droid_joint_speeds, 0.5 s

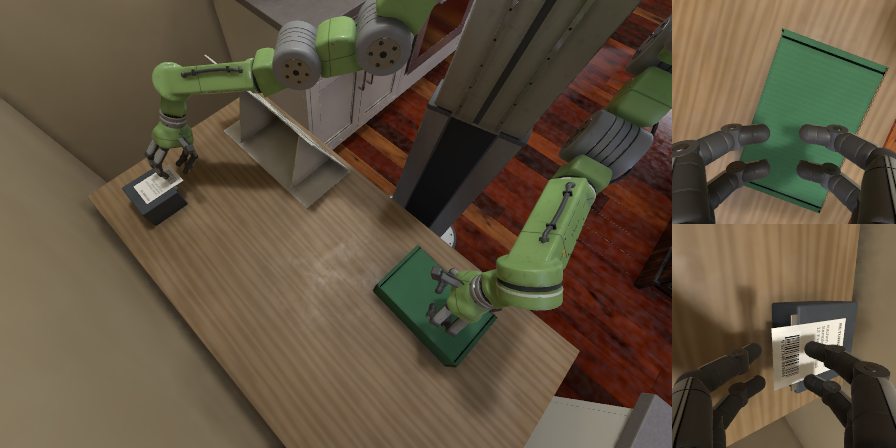R joints 64 17 43 21 44 -73 -35, 417 -692 897, 46 -14 -88, 84 -26 48, 40, tips 18 -28 147, 18 28 147, -18 28 146, -18 -27 146. L joints -10 -47 90 54 45 -111 47, 415 101 953, 6 -16 -99, -100 -1 -6, 24, tips 19 20 131, 18 -20 130, -18 -20 131, -18 20 131. Torso joints 831. Base. Camera 631 -58 1625, -37 -18 -91, -49 87 2

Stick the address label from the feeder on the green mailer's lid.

[-0.07, 0.29, -0.30, -0.12, -0.06, 0.18, -0.03, 0.68, 0.000, 0.000, 0.000, 0.000, 0.000, 0.000, 0.000, 0.000, 0.000, 0.000, 0.000, 0.000, 0.06, -0.03, 0.10, -0.13, 0.03, 0.02, 0.57, 0.81, 0.000, 0.000, 0.000, 0.000, 0.000, 0.000, 0.000, 0.000, 0.000, 0.000, 0.000, 0.000, 0.000, 0.000, 0.000, 0.000]
